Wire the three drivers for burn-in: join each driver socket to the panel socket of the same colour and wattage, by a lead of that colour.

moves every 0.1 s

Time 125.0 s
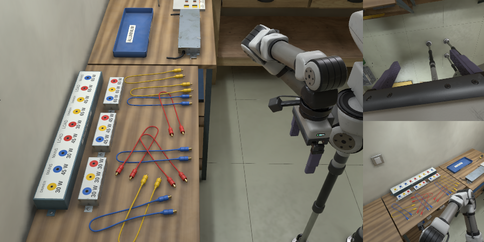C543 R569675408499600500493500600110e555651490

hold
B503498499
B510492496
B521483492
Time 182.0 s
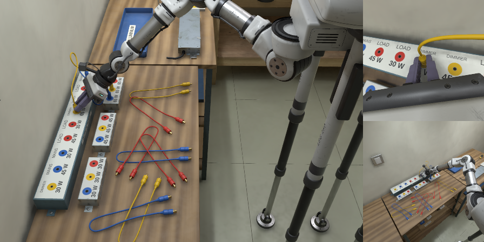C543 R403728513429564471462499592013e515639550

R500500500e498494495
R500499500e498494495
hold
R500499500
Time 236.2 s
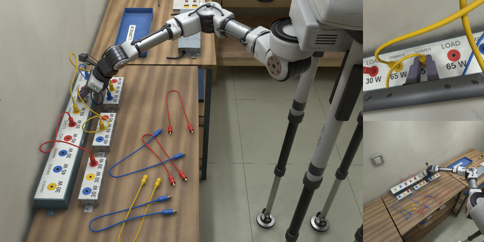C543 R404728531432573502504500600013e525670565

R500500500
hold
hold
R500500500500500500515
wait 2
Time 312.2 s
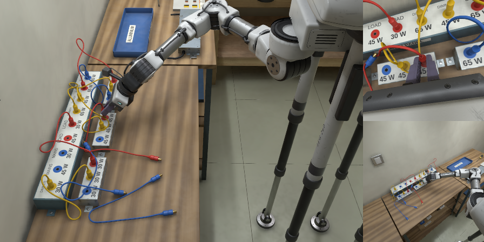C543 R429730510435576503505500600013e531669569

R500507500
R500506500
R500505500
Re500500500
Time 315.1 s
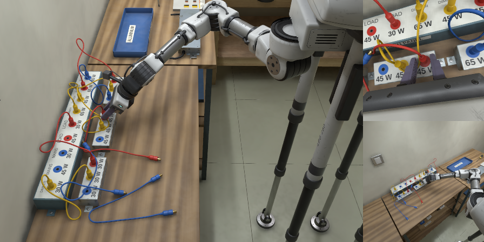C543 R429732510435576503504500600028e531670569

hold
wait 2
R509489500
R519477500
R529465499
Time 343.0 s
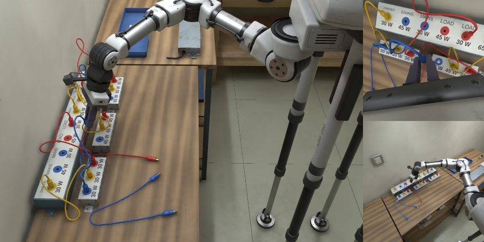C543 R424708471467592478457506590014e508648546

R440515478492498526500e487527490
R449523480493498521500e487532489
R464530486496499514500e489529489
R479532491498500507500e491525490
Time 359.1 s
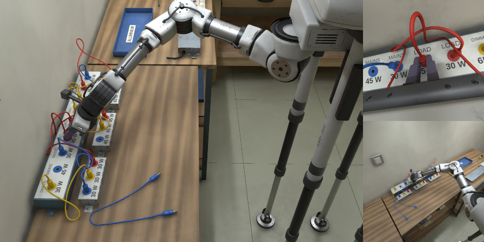C543 R401728480436577503504499600013e500653536

R500511500
R500514500
R500518500e497505496
R500521500e497506496
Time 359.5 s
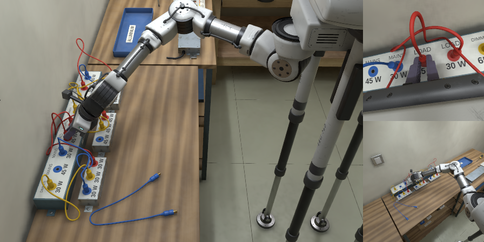C543 R402728480434575503504499600013e500653536

R499523500
R499524500
R499524500500499496500
R499524500500491495500
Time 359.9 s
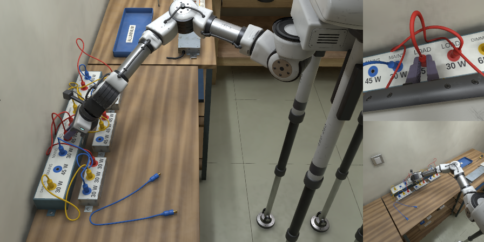C543 R402728480433574503503499600013e500653536

R499524500500481495500
R499523500500475495500
R499523500501478496500e504504507
R499523500501496495500
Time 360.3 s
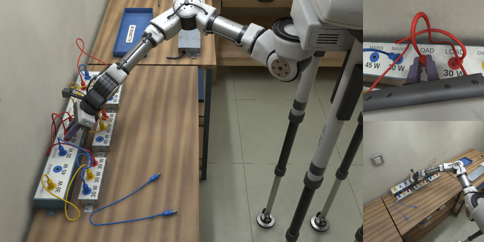C543 R402728480435574484475499597014e504654542

R499523500502516495500
R499523500501527496500
R499522500500530496500e483512474
R499522500499531496500e482512470
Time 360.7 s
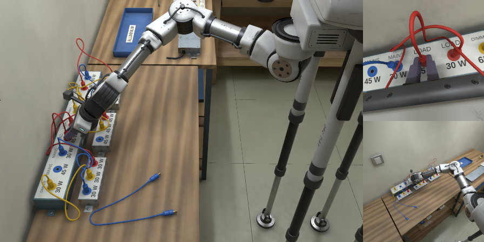C543 R402729480434575507510499600013e500654536

R499522501499527496500e483511470
R499522501499508496500
R499521500499489495500
R499515500499482495500
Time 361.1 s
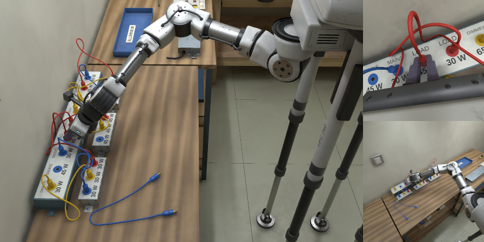C543 R402729480435575510515499599014e498654532

R499509500500484496500
R499503500e504496506
R499499500500496497500e501493500
hold
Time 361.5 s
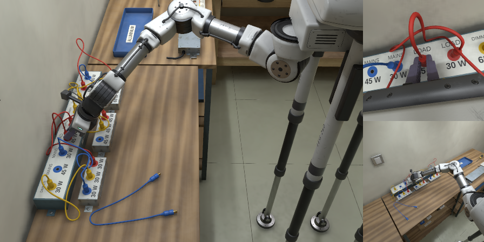C543 R401729480437578503504499600013e500652536

hold
hold
R499499500500500501515
hold
hold
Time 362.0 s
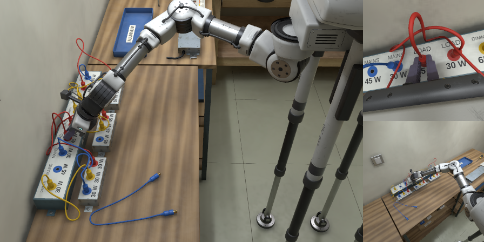C543 R401729480437577503504499600014e500652536

hold
hold
hold
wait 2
R509490500
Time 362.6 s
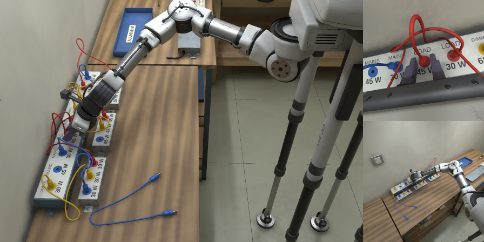C543 R401728480436577503504499600028e500652536

R518478499
R526466499
R531462499e518467513
R536456499e521474519
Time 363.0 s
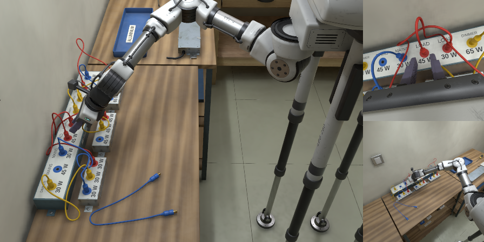C543 R411717480436577503504499600028e506643541

R540452498e522488524
R543451497e522494525
R544455494501500498500e518498520
R545472485505498495500e506498506
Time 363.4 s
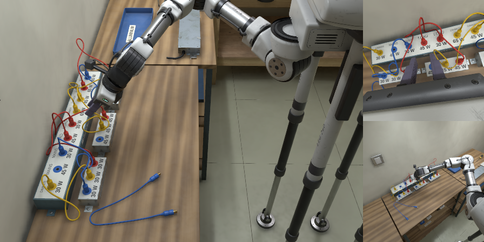C543 R428698478437577504504499600028e514638550

R544493477509496489500e491506493
R537513474514493483500e479505478
R529524476517491479500e473502466
R523527478518489477500
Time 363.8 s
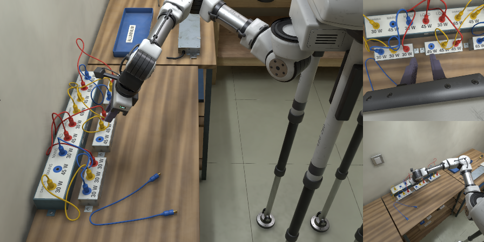C543 R443700469452587513493482598028e508640543

R521525480517489476500
R520524482516489475500
R520522483515489475500
R519521484514488474500e481507457
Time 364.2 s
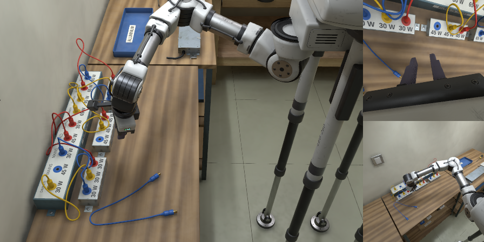C543 R451709461481594528470467589028e498642526

R519521484512488474500e483508456
R519519484511489473500e484514457
R520520483510489473500e486515456
R519520482509489472500e490507450
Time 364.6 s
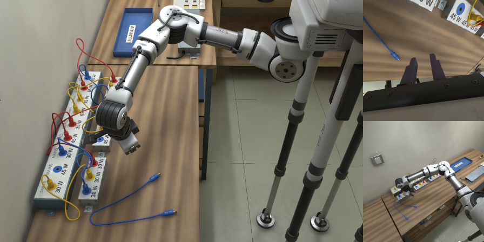C543 R458718454510590542444471577028e491647509

R519521482509490472500e493508447
R520521480507491472500e495513446
R522523478506491473500e497522448
R522524476504493478500e498529454
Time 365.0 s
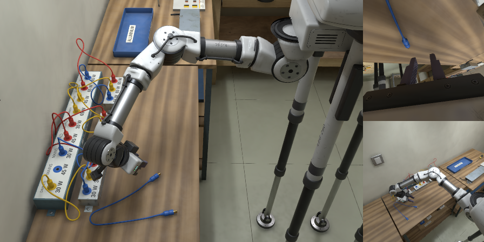C543 R467726446537576554426490566028e489652487

R520524476503495484500e501530465
R513516484501498491500
R505507494
R500501500500500500500
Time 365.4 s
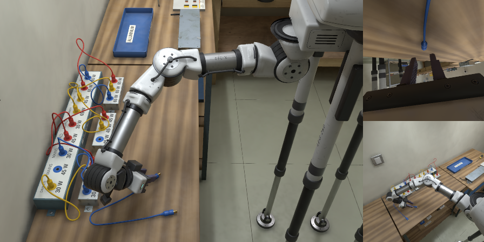C543 R472733439546568557422501563028e489661477

hold
hold
R503508507500508500500
R507515514500516500500
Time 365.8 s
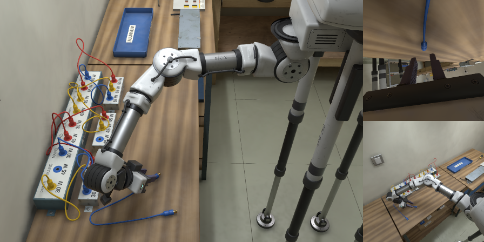C543 R472734440548568556424500565028e489661479

R507520516500515500500
R506519510500509500500
R504517505e500505503
R502515503e500505500
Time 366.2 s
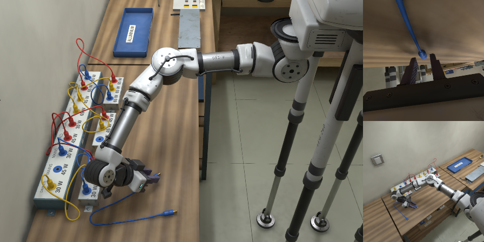C543 R475742445556568548435500576028e488665485

hold
R500504500
hold
hold
R500502500500500501472
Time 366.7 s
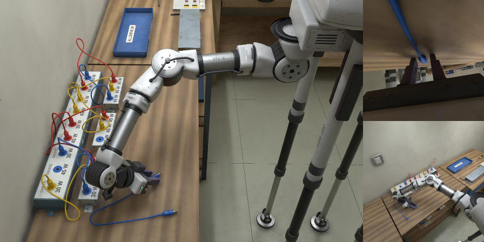C543 R475743445556568548434500576028e488667485

hold
hold
hold
hold
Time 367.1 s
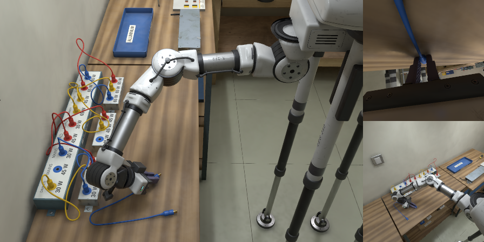C543 R475743445555568548434500576014e488666485

hold
hold
hold
R498489506
R497476511500500501500
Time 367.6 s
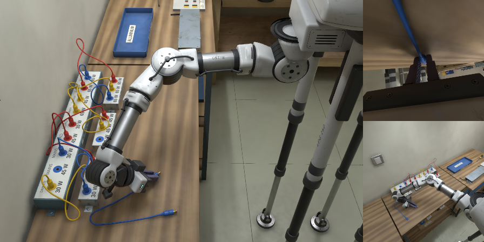C543 R475743446555568548434500576013e488666486

R495467519497501507500
R493467525494502514500e505454544
R490471531491503522500
R489477533490504525500
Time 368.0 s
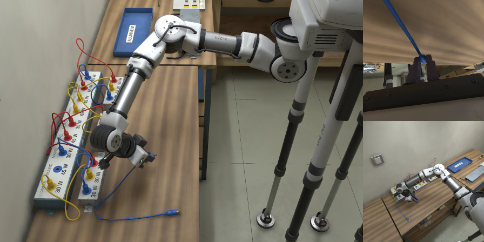C543 R472729457539583540438492578013e490649502

R489484533488505527500e523464566
R488488532487505526500e526484572
R486489531487505526500e528496569
R483490529487506526500e531504566
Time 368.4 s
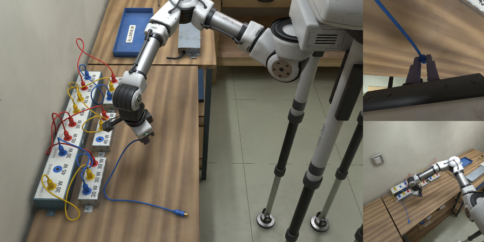C543 R467724470507597523448484584013e500640530

R479490526486506526500e534507561
R475491524485506526500
R469491520484506526500
R464492516484505525500
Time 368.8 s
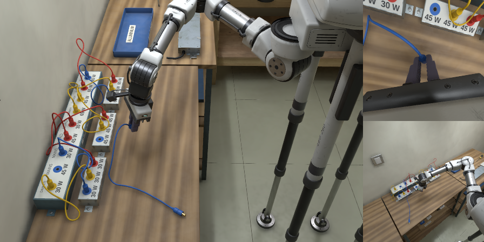C543 R456720479472596503461486591013e514642551

R459494510483505525500
R455497505483505524500e518526524
R452502502483505523500e511534517
R451508501484504521500e506542512
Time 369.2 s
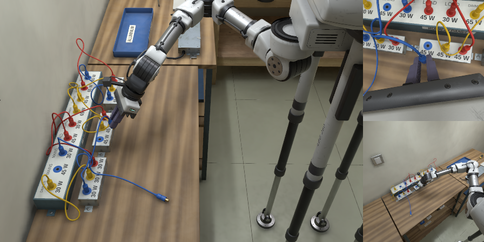C543 R438719482443581486471496596013e522652561

R460517501489502515500e500540505
R472523501495501507500
R486517500
R495508500
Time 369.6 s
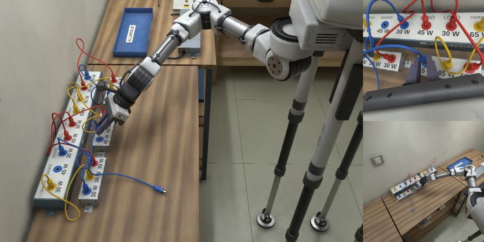C543 R428725482435573481472500596013e521664562

R499501500500500500500
hold
hold
R500506500
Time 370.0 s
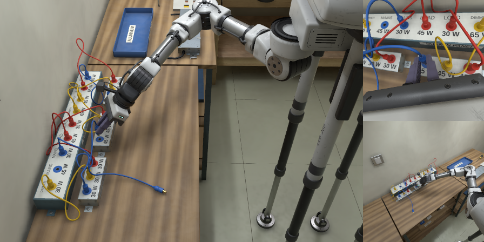C543 R428725482435573481472500596013e521665562

R500511501500500501500
R500512501
R500509501
R500507500
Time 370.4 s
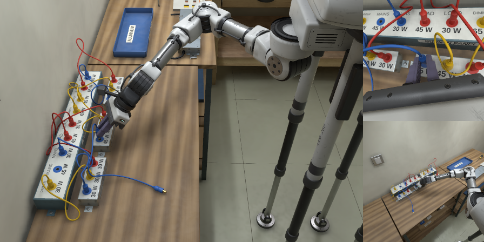C543 R427730483434573481472500596013e521668562

R501507500
R500506500
R500505500
R500504500
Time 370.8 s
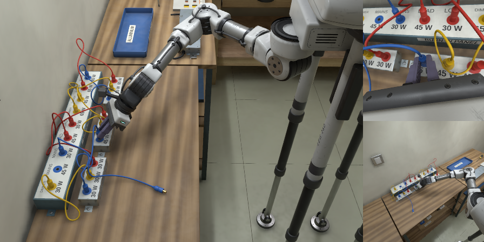C543 R428731483434572481472500596013e521670562

hold
hold
R500505500
R500508500
R500511500e498503498
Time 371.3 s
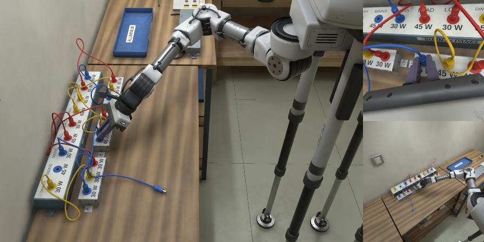C543 R428732483433572481472500596013e522671562

R500513500
R500514500
R500515500
R500518500
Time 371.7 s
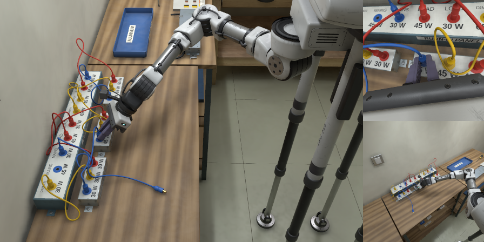C543 R428733482432571481472500596013e522672562

R500521500
hold
R500520500
R500514500
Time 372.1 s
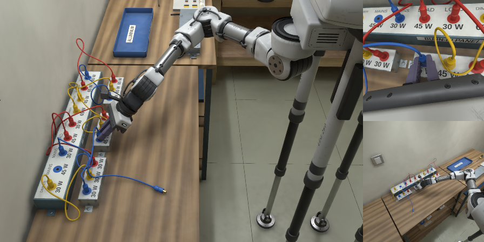C543 R428733482431570480472500596013e522673563

R500508500
R500503500
R500499500
R500498500
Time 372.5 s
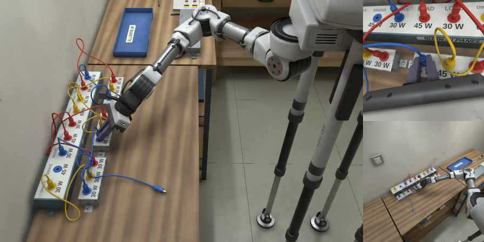C543 R427733482434572481472500596013e522672562

hold
hold
R501498500500500500515
Re499496499
hold
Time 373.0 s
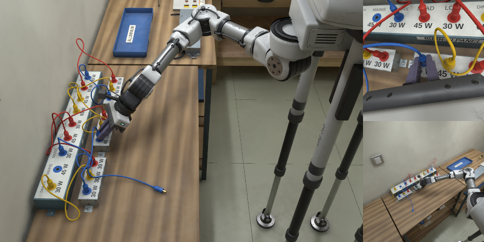C543 R427733482434573481472500596013e521671562

hold
hold
hold
hold
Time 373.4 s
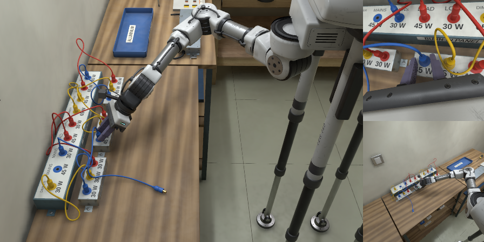C543 R428732482434573481472500596028e521670562

hold
R509489503
R520478506
R530465508
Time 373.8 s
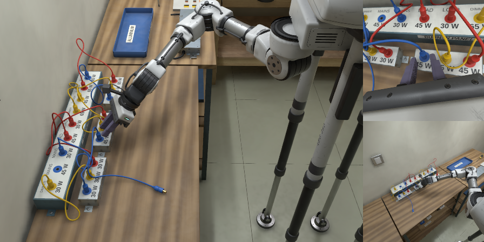C543 R433727484434573481472500596028e524667564

R534461506499501498500e522468514
R533462496496503488500
R530470484493505477500
R526484472491507471500
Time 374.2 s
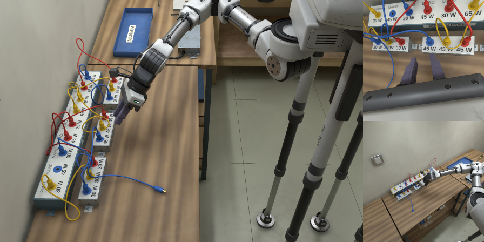C543 R446713481448583479478511597028e529654567

R523499467491508469500
R521510467492509468500e468504475
R520512469493509468500e470508476
R520514471495510468500e471512475
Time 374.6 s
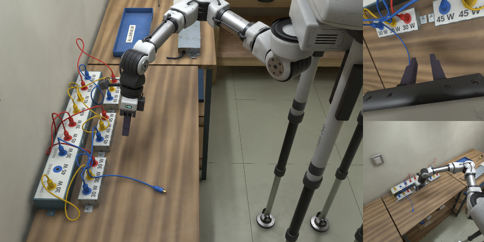C543 R453716469480594474497526596028e517654558

R520514472496510468500e471515472
R519514472498510468500
R519512472499510469500
R519512472500509469500
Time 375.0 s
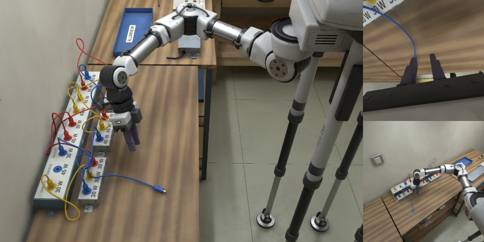C543 R462722457523592469526525593028e506661546

R520513472501509468500e477523467
R520515470502508468500e478525463
R520517469503508469500e481525463
R520521468503506475500
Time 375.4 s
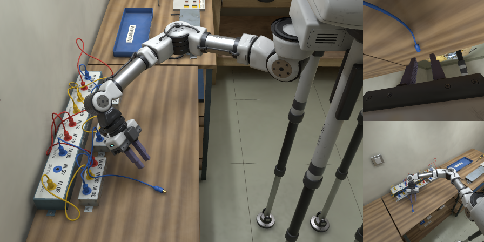C543 R470728444557575466544507590028e497670532

R517522470503504481500
R511515480502502490500
hold
hold
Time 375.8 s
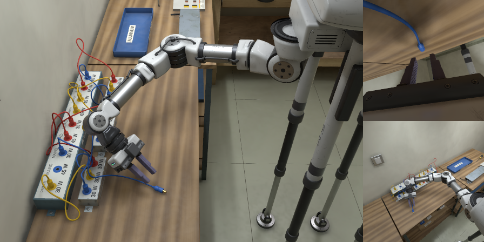C543 R473733437565568466547500588028e494678523

hold
R500500500
R504504497
R511512493
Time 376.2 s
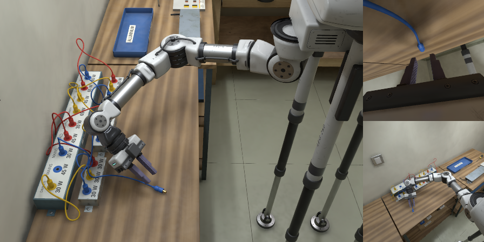C543 R474733437565568466547500588028e494678524

R514518491500501500500
R512520492
R508518495
R505516497e500506497
